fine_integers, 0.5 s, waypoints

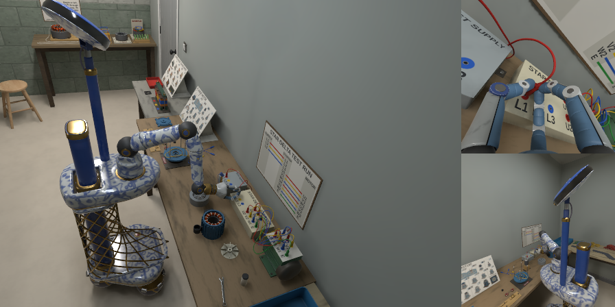R 616 -271 93, 96 -12 -27, -6 -97 22, 5, tips 0 -14 145, 4 7 143, -6 6 142. Base. Camera -66 -1369 1302, 38 71 -59, 91 -40 11
61602,-27108,9280,23397,1316,17510,453,0,-1448,14509,441,652,14254,-630,562,14189,0,0,0

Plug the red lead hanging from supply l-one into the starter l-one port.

61288,-27120,8275,23685,1240,17099,1804,0,1023,12971,-1971,-1163,12059,1570,-878,12338,-6,7,0
